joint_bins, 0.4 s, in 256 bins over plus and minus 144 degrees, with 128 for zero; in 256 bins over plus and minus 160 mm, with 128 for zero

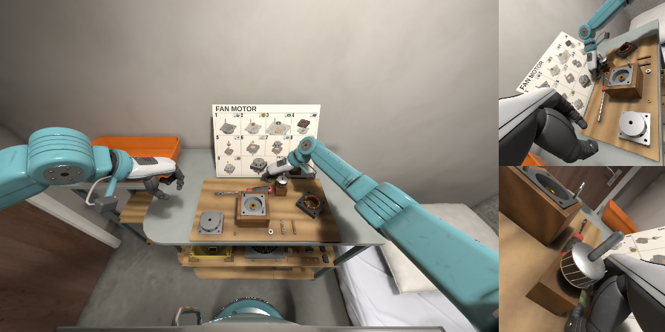R joints 60 14 -49 44 80 -68 -72, 573 -108 5, 0 0 -100, 13 99 0, 14, tips 17 26 106, 17 67 107, 6 44 75. L joints 62 70 -56 136 68 -64 24, 398 207 202, 0 0 -100, -77 64 0, 12, tips 15 -27 125, 15 -66 126, 6 -43 74. Torso joints 320. Base. Head 0 47. Camera 143 0 575, 68 0 -73, 0 -100 0

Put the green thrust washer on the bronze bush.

128 128 128 128 128 128 128 18 129 132 128 129 123 128 128 128 128 128 128 128 128 128 128 128 34 128 128 128 128 128 128 128 128 128 128 128 128 128 128 128
